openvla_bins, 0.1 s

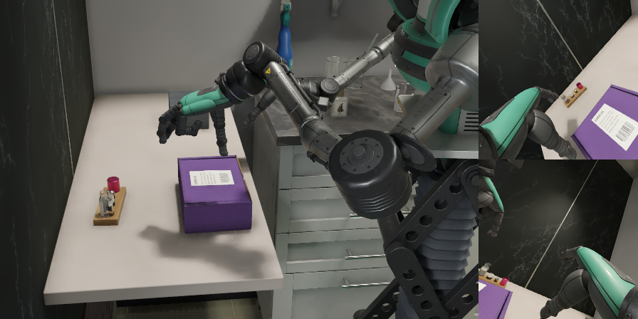R -12 -133 1386, -86 51 8, -50 -79 -35, 96, tips 15 -12 123, 24 106 124, 7 106 126, -10 40 66, -21 39 60. L -87 -32 1157, -18 87 46, 96 25 -10, 96, tips 15 13 123, 23 -106 124, 6 -106 126, -10 -40 66, -21 -39 60. Base. Camera 660, 2 -90 -44

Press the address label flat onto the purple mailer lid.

done
